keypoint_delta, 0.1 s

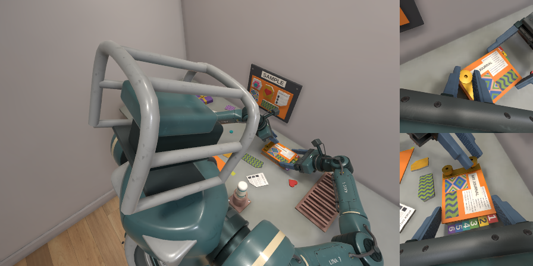R 368 739 517, -55 57 61, 74 1 67, 92. L 324 712 608, 67 74 -3, -4 0 -100, 23. Base. Camera 774, -3 73 68, 100 4 0

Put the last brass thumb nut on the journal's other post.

R500500500504500504495500496 L500505500500499504500500495
